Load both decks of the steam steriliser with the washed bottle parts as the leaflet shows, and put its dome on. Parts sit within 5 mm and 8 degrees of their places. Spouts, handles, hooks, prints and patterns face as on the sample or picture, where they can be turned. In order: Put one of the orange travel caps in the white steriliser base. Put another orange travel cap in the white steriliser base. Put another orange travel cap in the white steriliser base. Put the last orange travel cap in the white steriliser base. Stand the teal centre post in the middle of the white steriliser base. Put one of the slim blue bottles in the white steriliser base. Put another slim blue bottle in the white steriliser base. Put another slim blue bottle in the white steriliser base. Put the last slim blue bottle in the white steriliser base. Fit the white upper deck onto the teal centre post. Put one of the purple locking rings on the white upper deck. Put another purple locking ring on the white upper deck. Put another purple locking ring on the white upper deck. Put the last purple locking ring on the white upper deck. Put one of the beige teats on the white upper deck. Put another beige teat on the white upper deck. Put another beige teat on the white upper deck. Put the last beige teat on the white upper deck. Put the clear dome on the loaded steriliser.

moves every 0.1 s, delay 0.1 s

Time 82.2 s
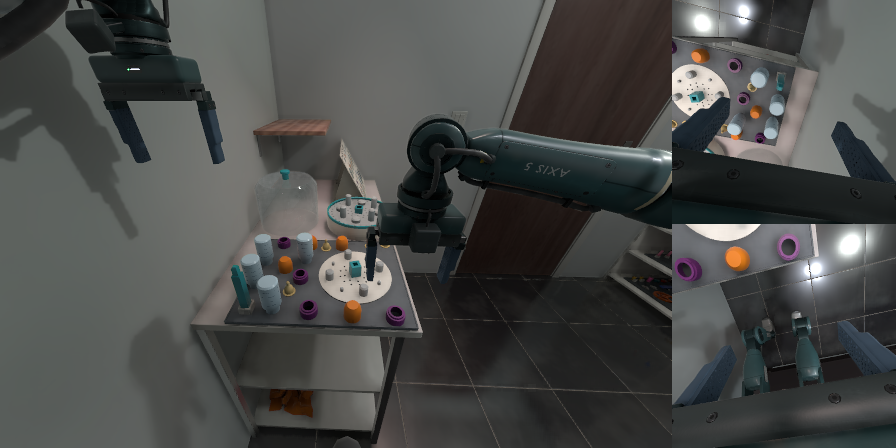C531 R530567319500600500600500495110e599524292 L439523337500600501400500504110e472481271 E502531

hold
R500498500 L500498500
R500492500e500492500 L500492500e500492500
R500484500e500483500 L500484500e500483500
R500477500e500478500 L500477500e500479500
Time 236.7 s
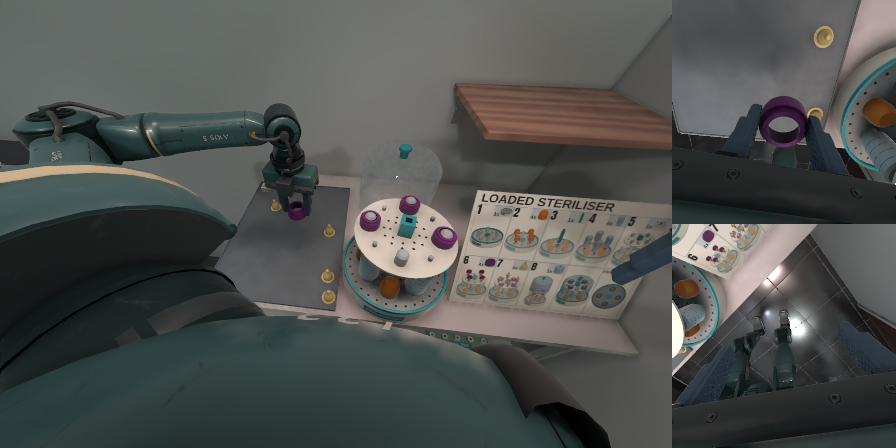C549 R599561273500600500580500440110e625522205 L477599350500600501597500475047e404542325 E536549

L543480471500512500500
L542482472499512500500
L543483471499512500500
L544484470500512500500
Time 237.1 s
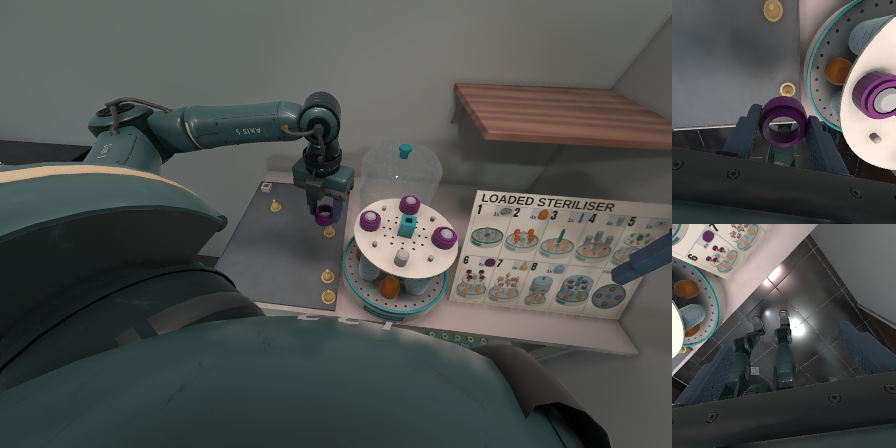C549 R599561273500600500580500440110e625522205 L496590337500600501591500458047e419544336 E536549

L544485471500511500500e552500519
L543486471499510500500e552498515
L544487471500508499500e556498510
L544490471500505499500e556490506
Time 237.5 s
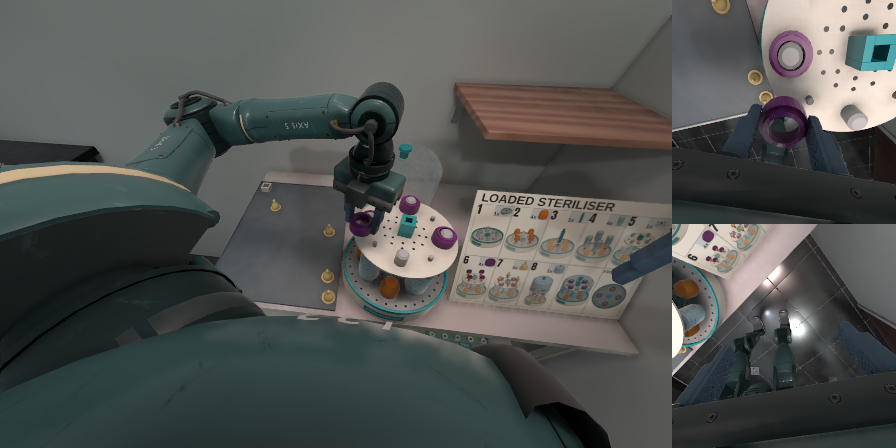C549 R599561273500600500580500440110e625522205 L515584324500600501583500444047e442545344 E536549

L542494471e553485502
L533501477500501500500e541492499
L520509486
L508510494
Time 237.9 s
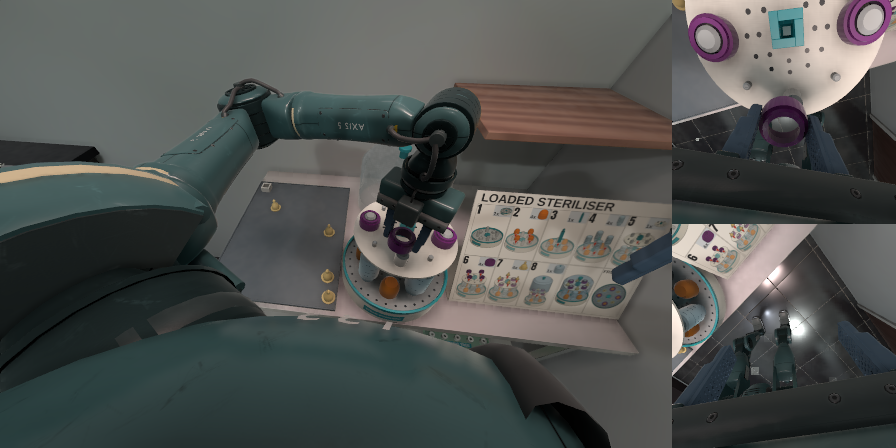C549 R599561273500600500580500440110e625522205 L532582313500600502580501441047e464541345 E536549

L502505499
L500502500
hold
L500500500
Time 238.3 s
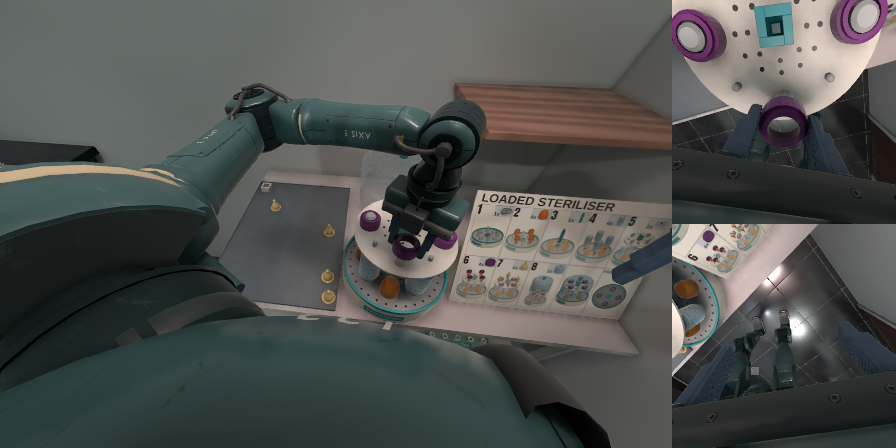C549 R599561273500600500580500440110e625522205 L533585312501600501580500441047e467542345 E536549

L500503501499500500500
L501508502498500500500
L502516502
L501523501499500500500
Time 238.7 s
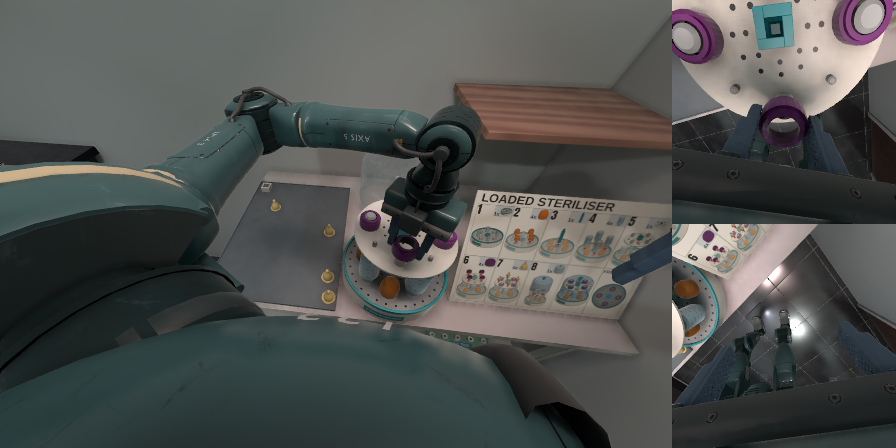C549 R599561273500600500580500440110e625522205 L533587313500600500580499441047e466543345 E536549

L500523500
L500518500
L500510500
hold
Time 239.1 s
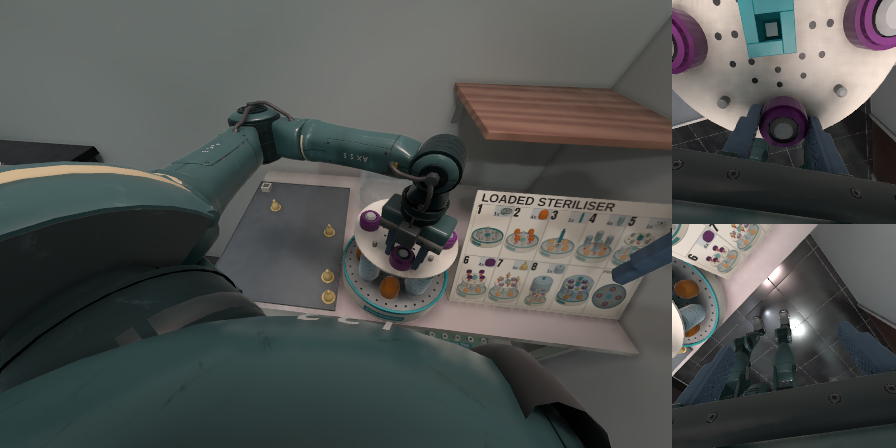C549 R599561273500600500580500440110e625522205 L534596313500600499580499441047e466548344 E536549

hold
hold
L500500500500500500510
L500501500500500500509
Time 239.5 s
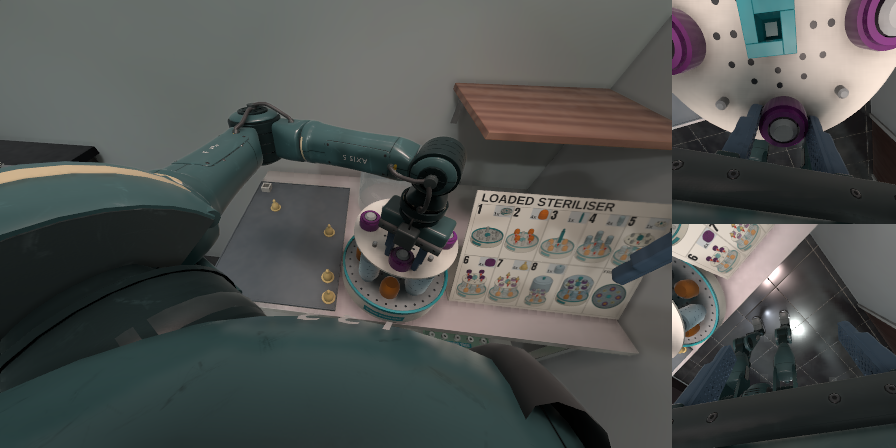C549 R599561273500600500580500440110e625522205 L534596313500600499580499441047e466548344 E536549

hold
L500500500
L500495500
L500488500
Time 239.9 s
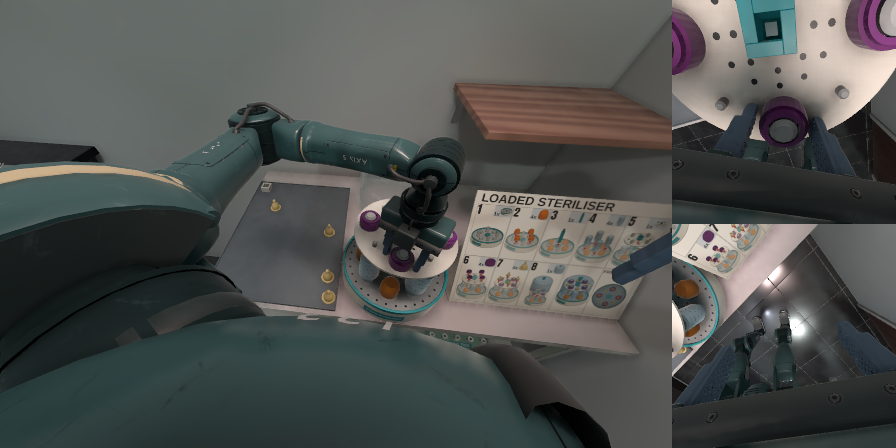C549 R599561273500600500580500440110e625522205 L534596313500600499580499441056e466548344 E536549

L498479504
L494469511500499501500
L486469522500496500500
L479478532500494500500
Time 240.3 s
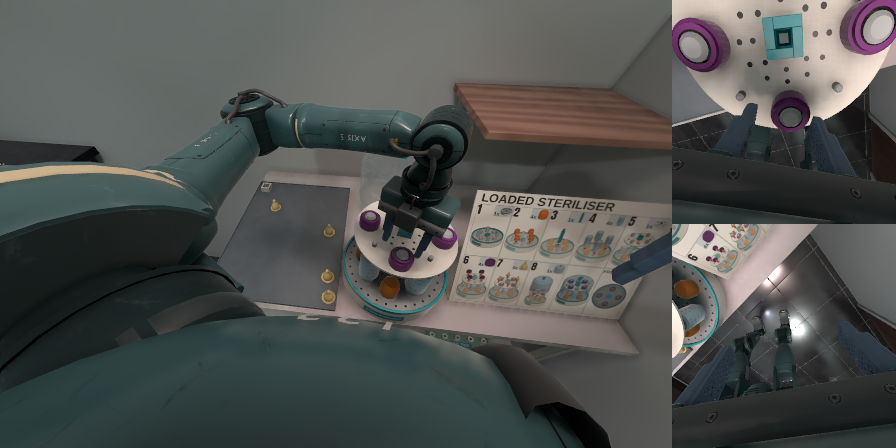C549 R599561273500600500580500440110e625522205 L532586316500600499581499442056e464544345 E536549

L473488539500492500500
L472496542500491500500
L472504542501491500500
L472509542501490500500
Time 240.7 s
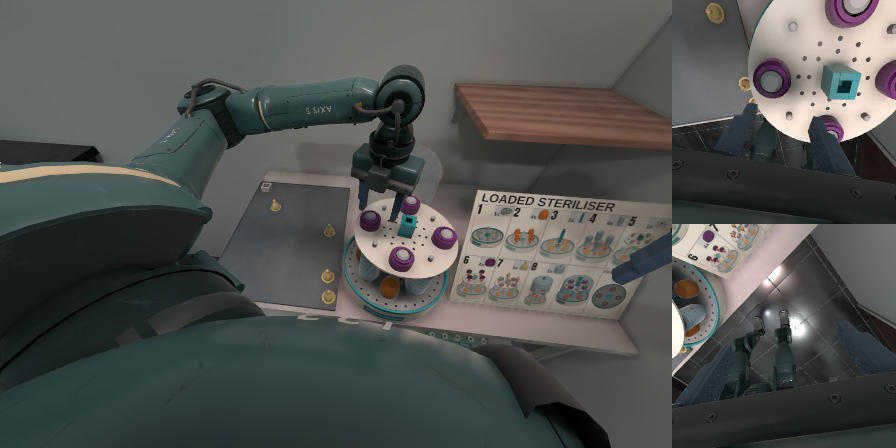C549 R599561273500600500580500440110e625522205 L520581333501600499588499452056e449541345 E536549

L473514541501490500500
L474518540500490500500
L475522538500490500500e477501493
L475527537501490500500
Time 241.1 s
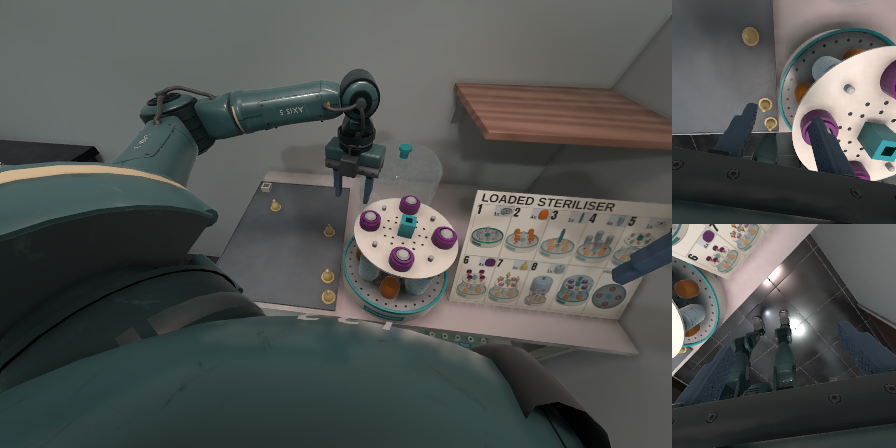C549 R599561273500600500580500440110e625522205 L508588351501600499594499466056e435543342 E536549

L477531534501491500500
L480537529501490501500
L484542524501490501500
L488546518501492500500
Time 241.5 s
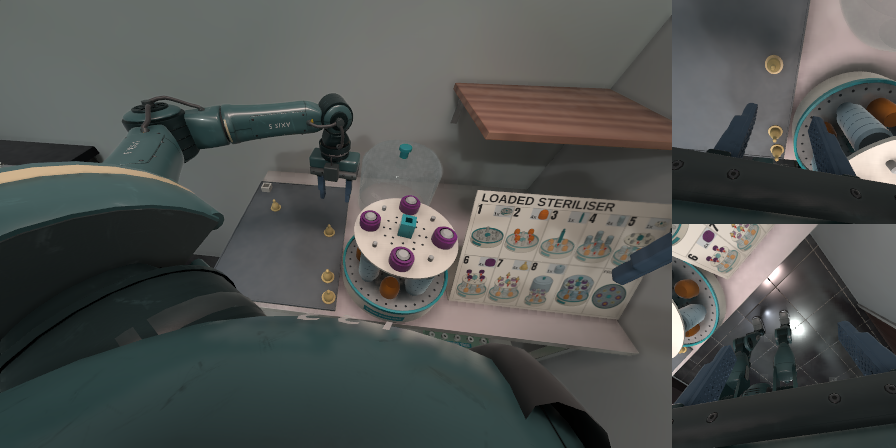C549 R599561273500600500580500440110e625522205 L498602365500600500598500481056e428545340 E536549

L491548513501494500500
L494547508501496500500
L497540504
L499528501
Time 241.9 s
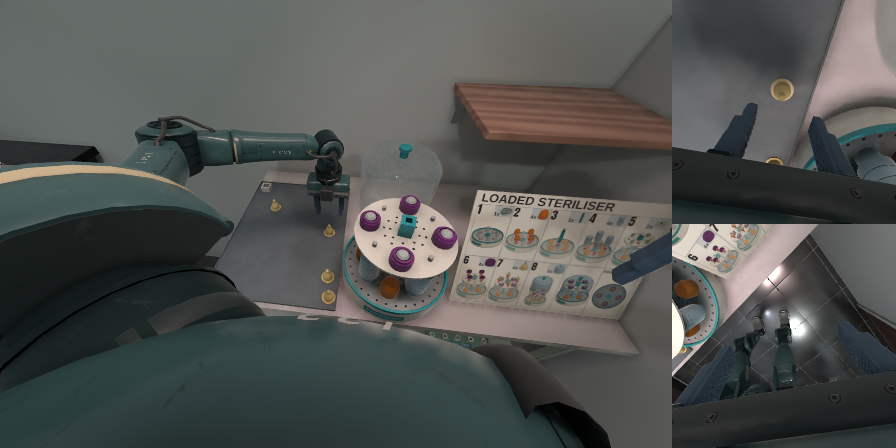C549 R599561273500600500580500440110e625522205 L495623370500600501599500489056e428552339 E536549

L500516500
L500506500
hold
hold
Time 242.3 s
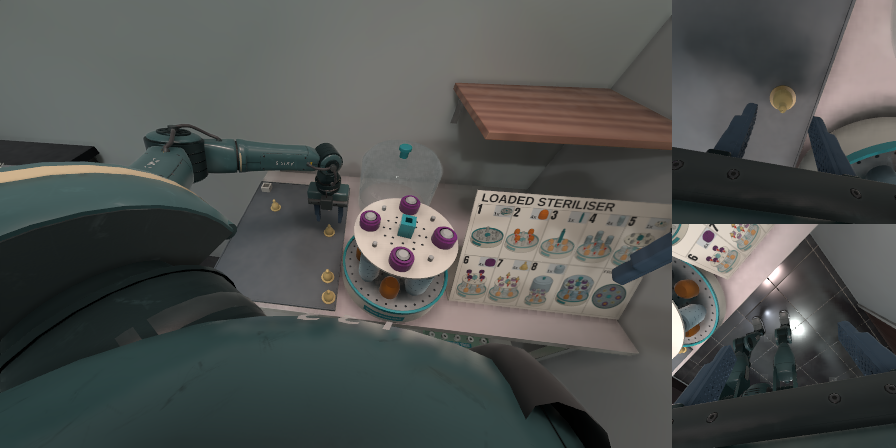C549 R599561273500600500580500440110e625522205 L495629371500600501599500488056e429555338 E536549

L500507500500499499489
L499515500
L499524500
L500529500
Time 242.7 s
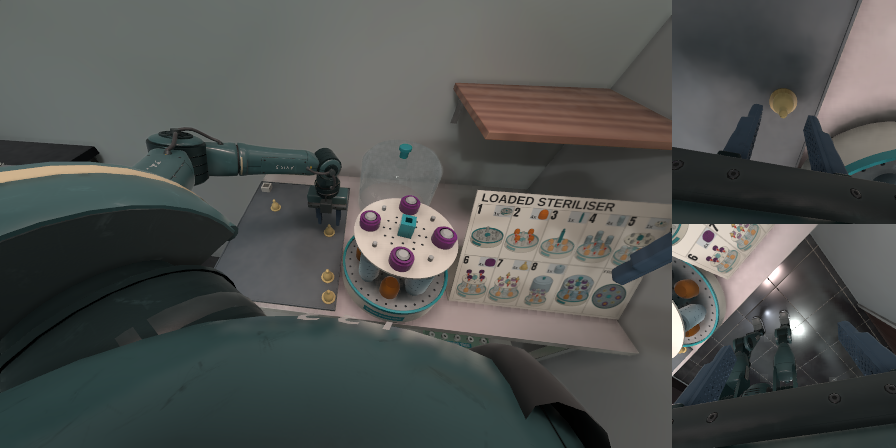C549 R599561273500600500580500440110e625522205 L494634371501600501599499489045e429556338 E536549

L500525499
L500516499
L500507500
hold
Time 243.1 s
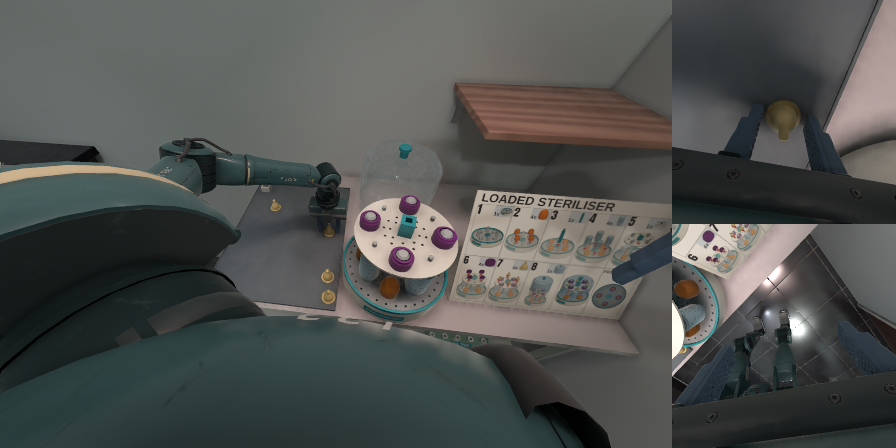C549 R599561273500600500580500440110e625522205 L494643371501600501599499489045e432560338 E536549

hold
hold
L500500500500500500478
hold
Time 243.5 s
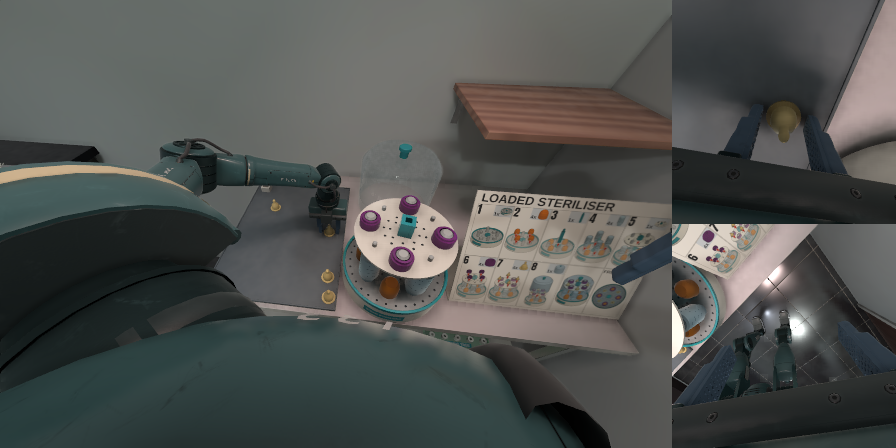C549 R599561273500600500580500440110e625522205 L494643371501600501599499489045e432560338 E536549

hold
hold
hold
hold
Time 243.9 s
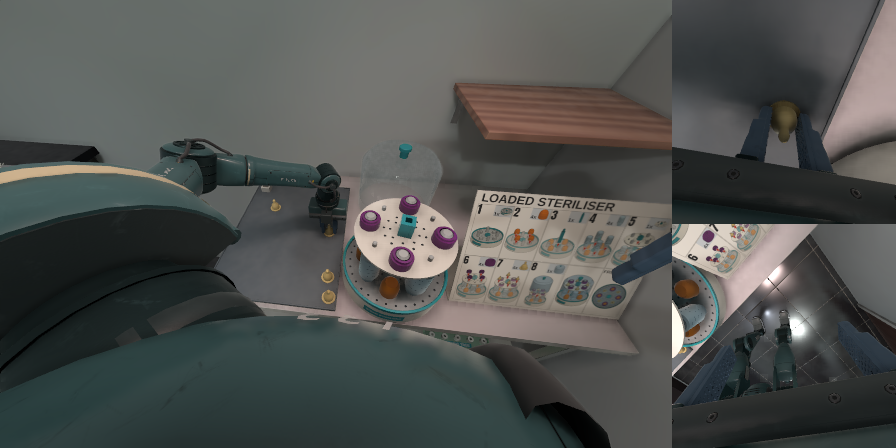C549 R599561273500600500580500440110e625522205 L494643371501600501599499489027e432560338 E536549

L500496500500500500496
L500488501
L501475501
L502461499e493481503
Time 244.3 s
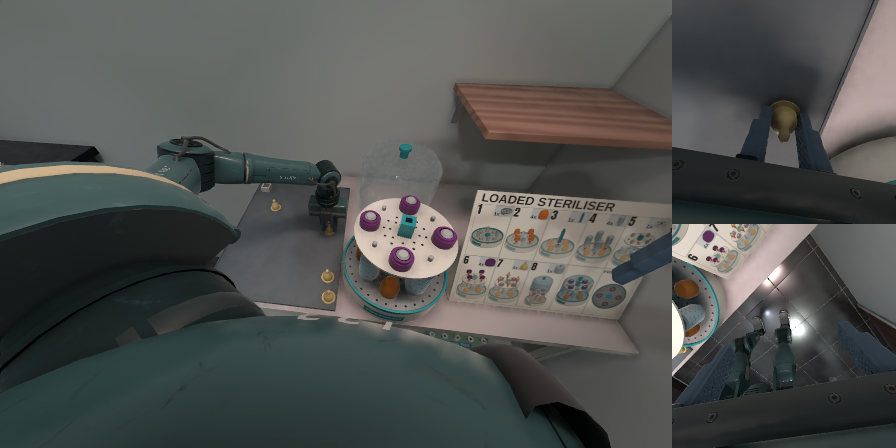C549 R599561273500600500580500440110e625522205 L494640371501600501599499489027e431559338 E536549

L504453498
L507449497
L512449495
L516452493
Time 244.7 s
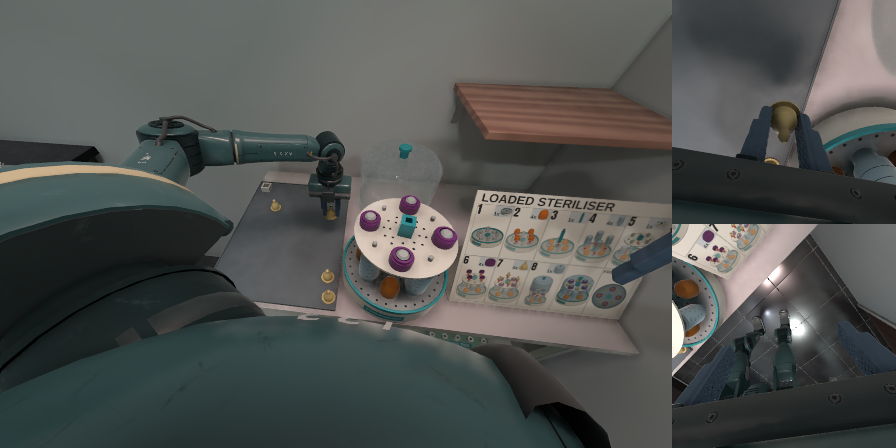C549 R599561273500600500580500440110e625522205 L497619370501600502599499489027e429552339 E536549

L521454491
L527457489
L532463486
L537469483
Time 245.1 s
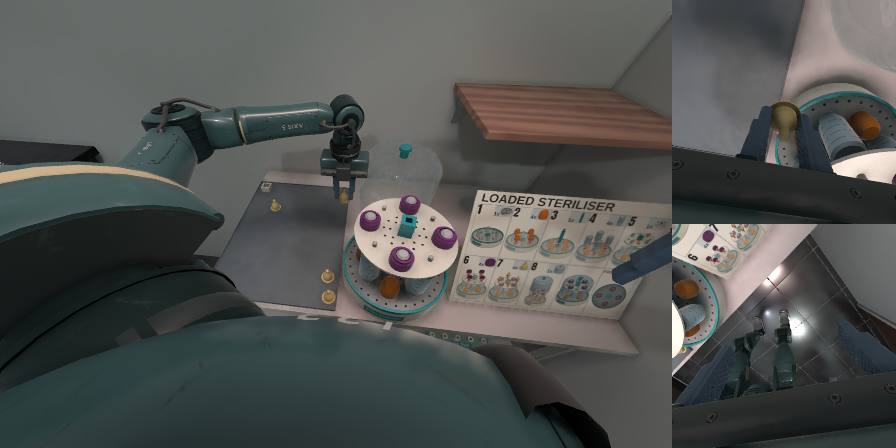C549 R599561273500600500580500440110e625522205 L507599365501600501599499489027e433546342 E536549

L540473482
L542476481
L545480480
L545486480
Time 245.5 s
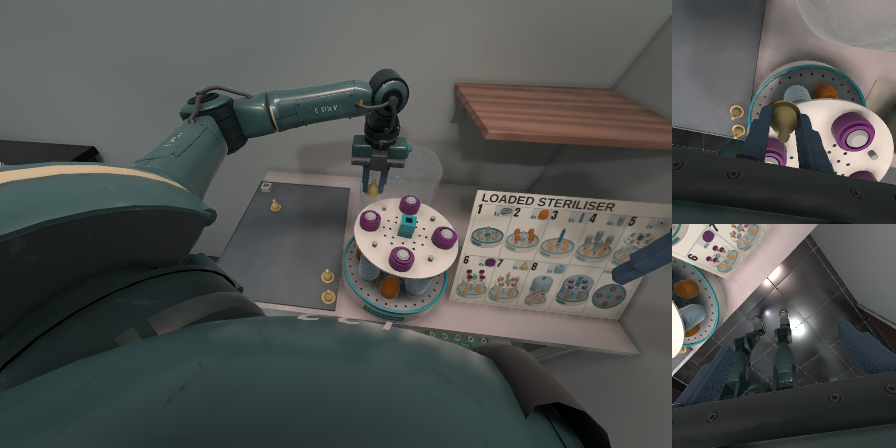C549 R599561273500600500580500440110e625522205 L525587357501600501599499489027e448543345 E536549

L546490479500501500500
L547494478e547494496
L546500479e545496493
L545506479e541498491
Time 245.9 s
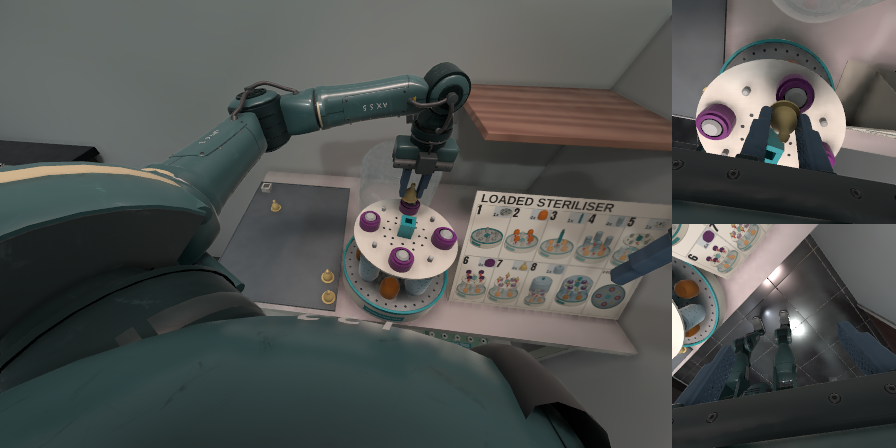C549 R599562273500600500580500440110e625523205 L545584348501600501599499489027e468542345 E536549

L535512484e532504491
L520513491
L508511496
hold
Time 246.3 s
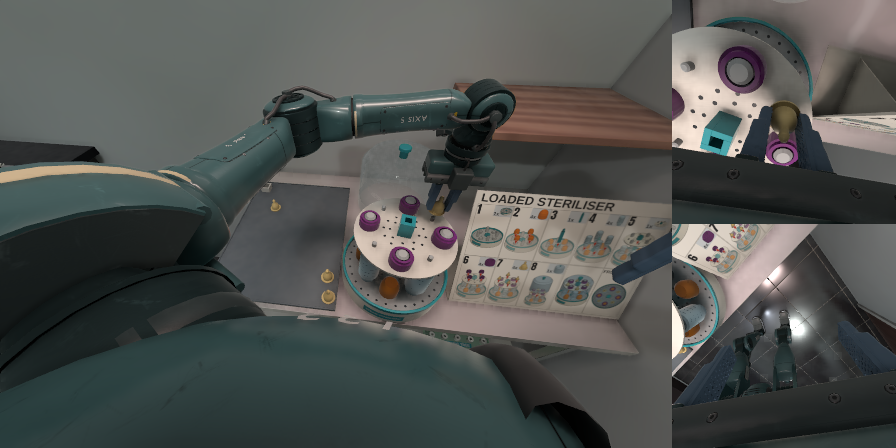C549 R599561273500600500580500440110e625522205 L558588342501600501599499489027e482542341 E536549

hold
hold
L500508501
L500515502
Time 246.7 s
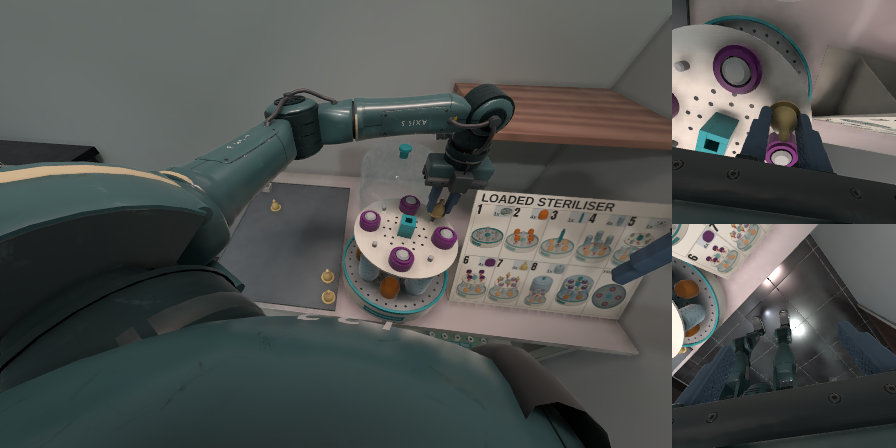C549 R599561273500600500580500440110e625522205 L558589342501600501599499489027e483543341 E536549

L499517501
L500515500
L500508500
L500502500
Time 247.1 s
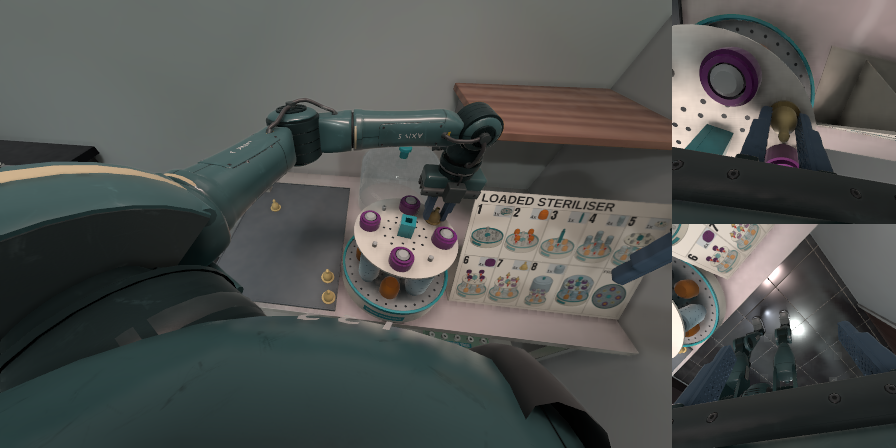C549 R599561273500600500580500440110e625522205 L558596342501600501599499489027e483546341 E536549

hold
hold
L500500500499500500519
hold
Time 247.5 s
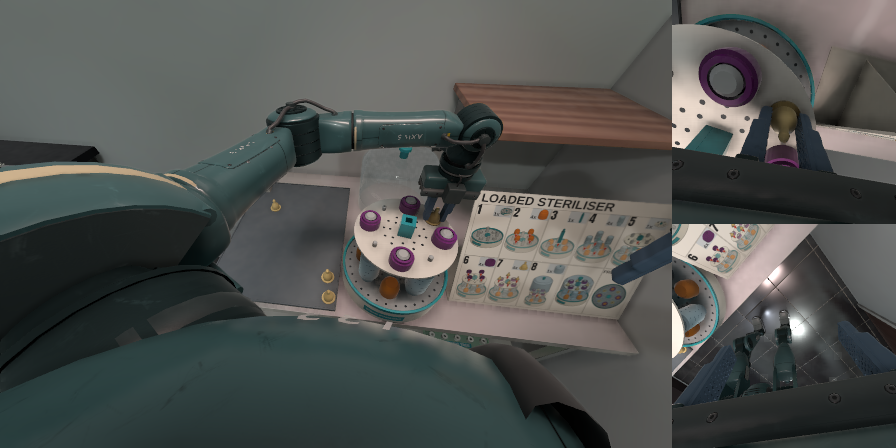C549 R599561273500600500580500440110e625522205 L558596342501600501599499488027e483546341 E536549

hold
hold
hold
hold
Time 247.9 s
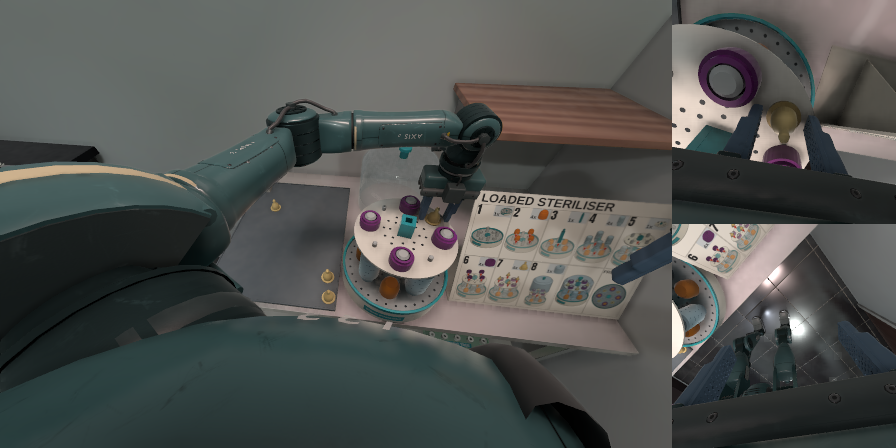C549 R599561273500600500580500440110e625522205 L558596342501600500599499489046e483546341 E536549

L500496500
L500487500
L496477502
L490468506
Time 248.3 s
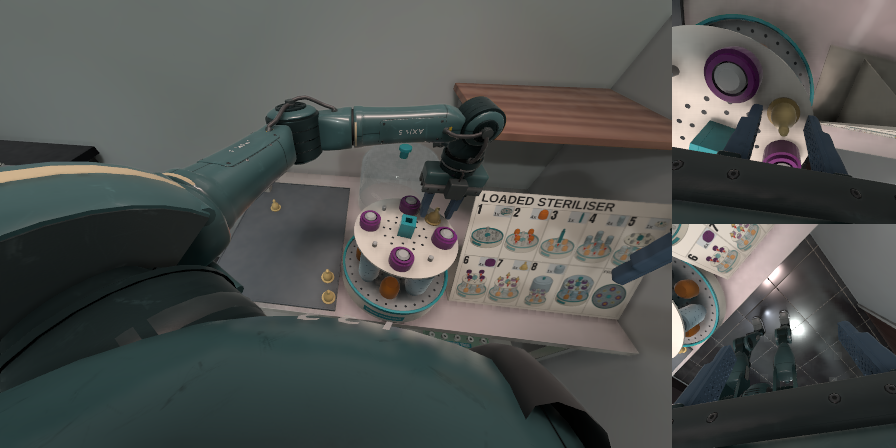C549 R599561273500600500580500440110e625522205 L558592342501600500599499488046e483545341 E536549

L478471512500499500500
L464482519500498500500
L454493524500497500500
L451501526500496500500
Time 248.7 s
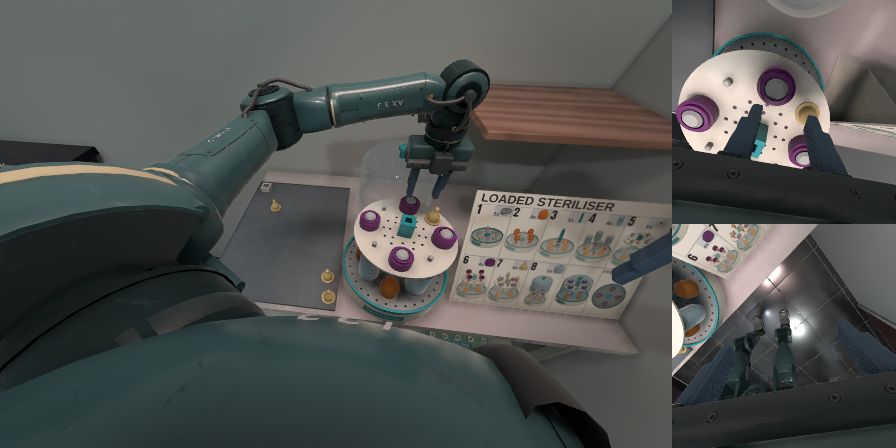C549 R599561273500600500580500440110e625522205 L546582348502600501600498491046e474540344 E536549

L452506525500495501500
L452509525500495501500
L452511524500495500500
L452513525500495500500
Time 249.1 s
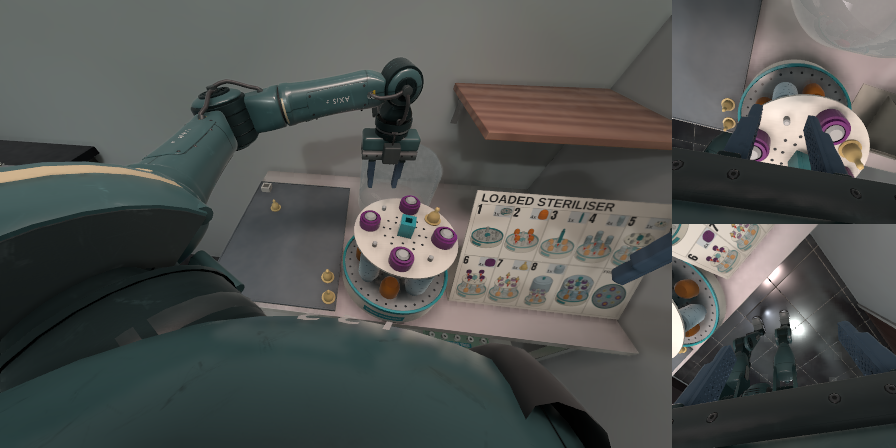C549 R599561273500600500580500440110e625522205 L525585359501600501600499498046e454542346 E536549

L453514524500495501500
L453515524500495501500
L454516524500495500500
L454518524500495500500
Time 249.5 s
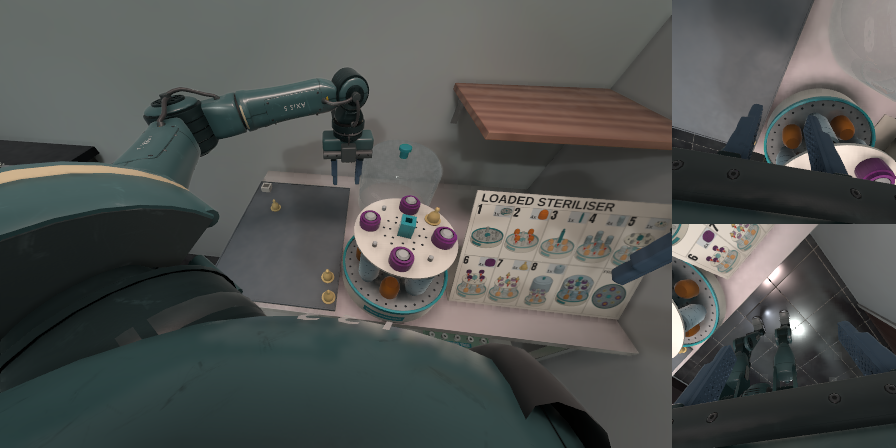C549 R599561273500600500580500440110e625522205 L503592370501600501600499506046e436543343 E536549

L455520523500495500500
L455521524500495500500
L456522523500495500500
L456523523500495501500
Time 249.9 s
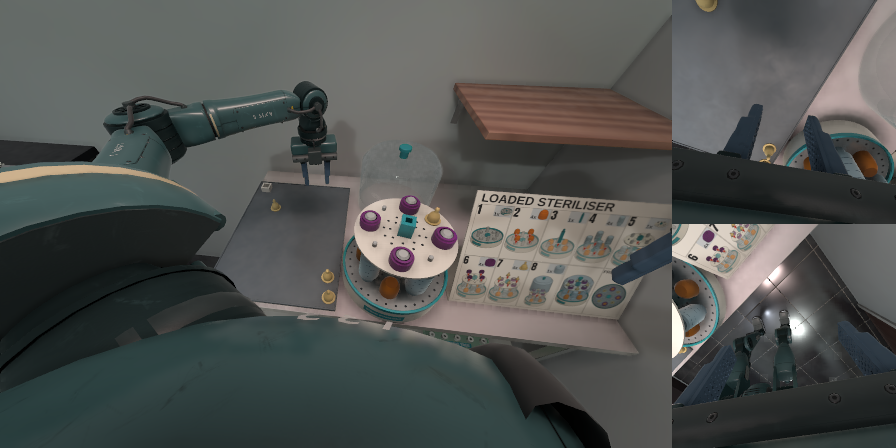C549 R599561273500600500580500440110e625522205 L484600380501600501599499513046e423545337 E536549

L456524522501495501500
L456525522501495500500
L457526522500495500500
L457526523500496500500e496501497
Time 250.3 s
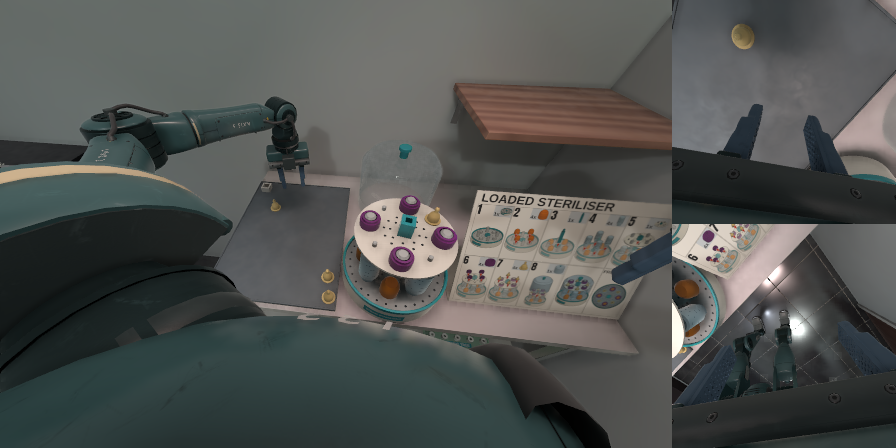C549 R599561273500600500580500440110e625522205 L464611390501600501598499520046e416546334 E536549

L458528522
L462529520501499500500
L471530515
L484524508
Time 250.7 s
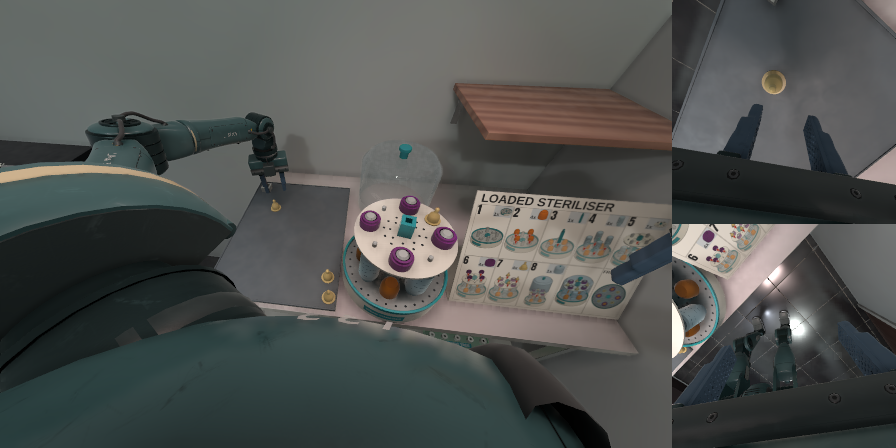C549 R599561273500600500580500440110e625522205 L447624399501600501597499524046e416548333 E536549

L494516503
L498506501
hold
hold
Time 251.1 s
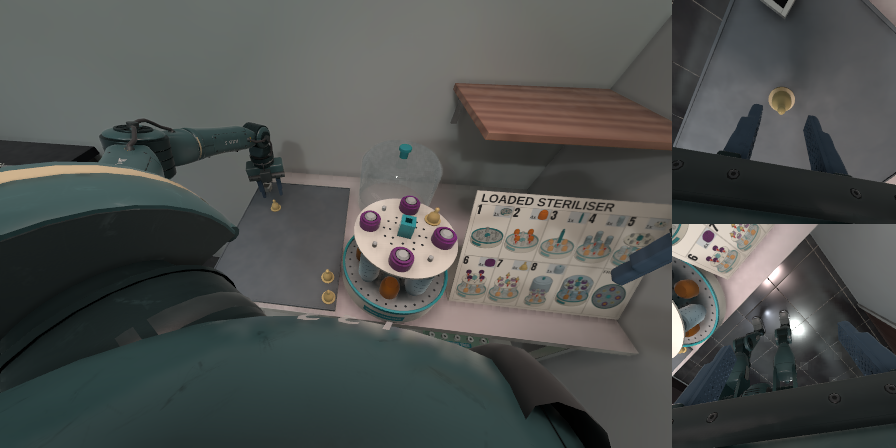C549 R599561273500600500580500440110e625522205 L444630401501600501597499523046e418551334 E536549

L500507499
L499515497
L499524498500500501500
L500529499
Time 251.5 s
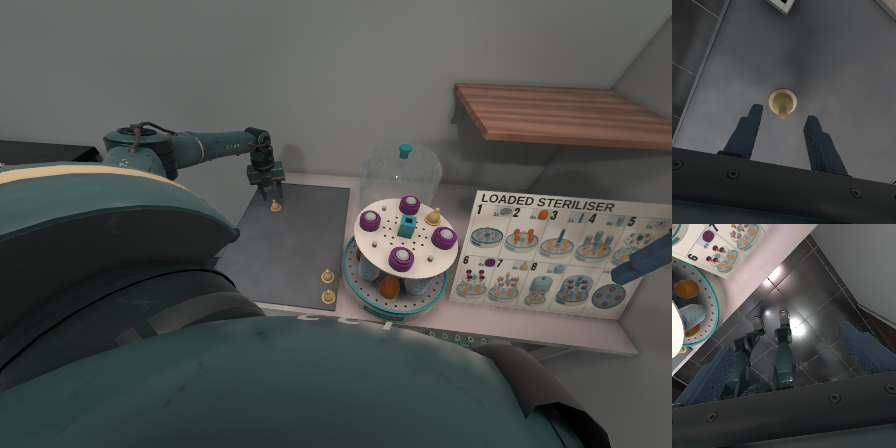C549 R599561273500600500580500440110e625522205 L444634400501600501597499523046e418552334 E536549

L500524500
L500516500
L500508500
hold
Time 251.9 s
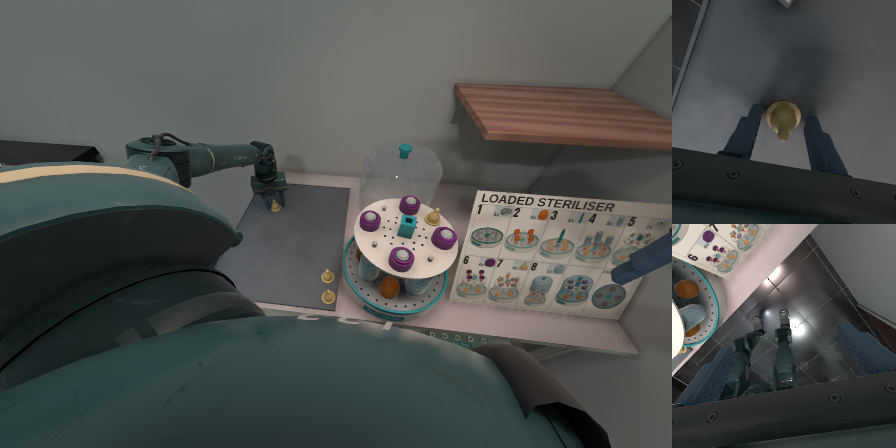C549 R599561273500600500580500440110e625522205 L444643400500600501597500523046e422557335 E536549

hold
hold
L500500500500500500477
hold
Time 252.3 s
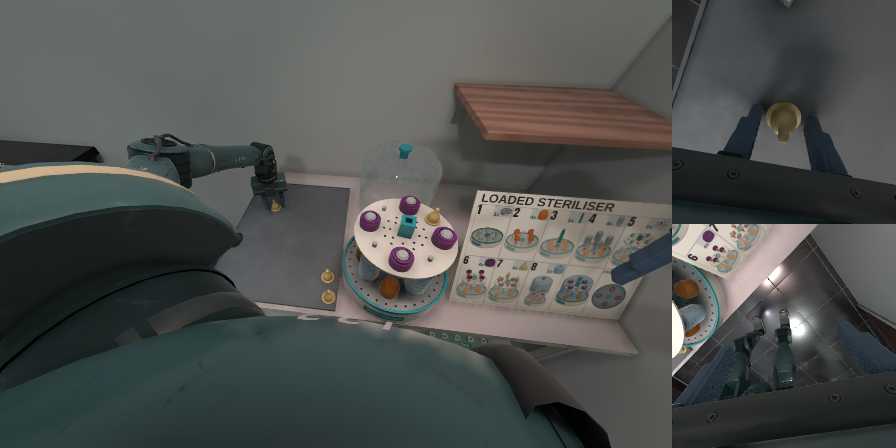C549 R599561273500600500580500440110e625522205 L444644400500600501597500523044e422557335 E536549

hold
hold
hold
hold
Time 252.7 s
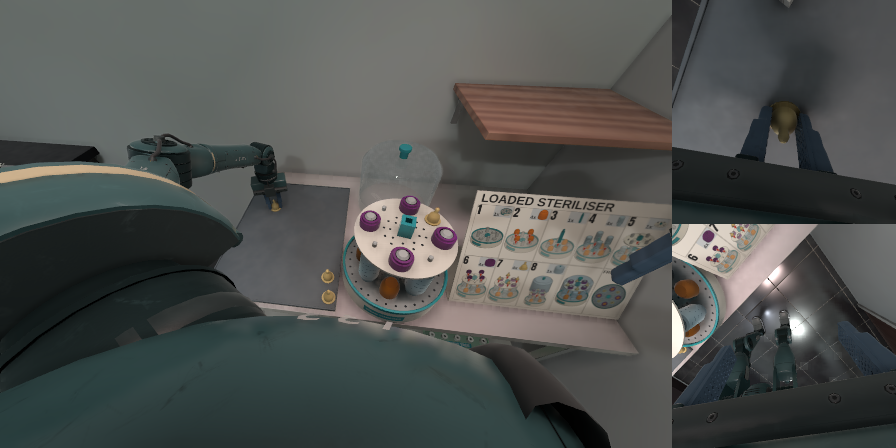C549 R599561273500600500580500440110e625522205 L444644400500600501597500523027e422557335 E536549

L500495500
L501488500
L507479497500501500500
L517471490500502500500
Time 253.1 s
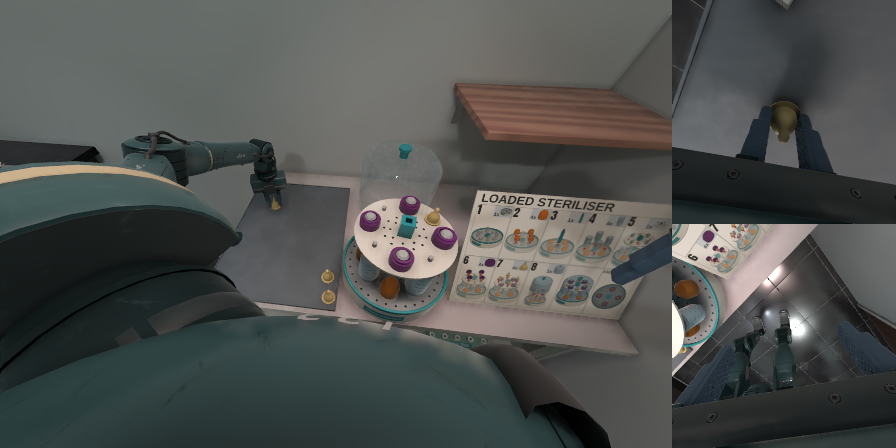C549 R599561273500600500580500440110e625522205 L444640400500600501597500523027e421556334 E536549

L527468484500505500500
L535471480500509500500
L539474478499512500500
L540475477499514500500
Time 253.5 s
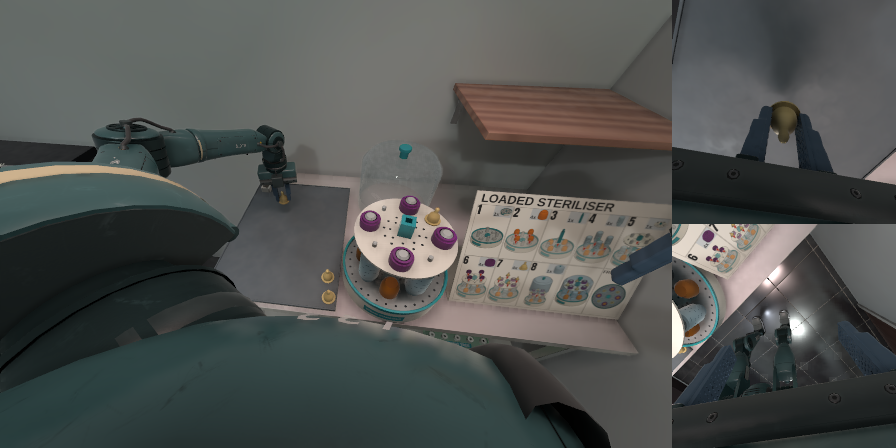C549 R599561273500600500580500440110e625522205 L457627393500600502599500513027e416550333 E536549

L540477477499514500500
L541477476500515499500
L541476476500515499500e508494506
L540476477499515500500
